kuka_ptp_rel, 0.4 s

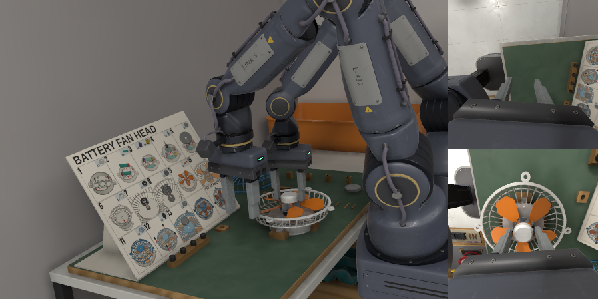R joints -54 46 -34 109 8 40 102, 397 -29 99, 1 0 -100, 99 14 1, 50. L joints 14 5 13 122 -26 56 -84, 342 260 184, 0 0 -100, 99 -15 0, 47. Torso joints 519. Base. Camera -223 1109 590, 55 -79 -27, -83 -54 -11

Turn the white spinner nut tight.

R: PTP_REL {A1 9.69, A2 -3.09, A3 12.67, A4 -0.17, A5 -13.44, A6 0.15, A7 -37.45}
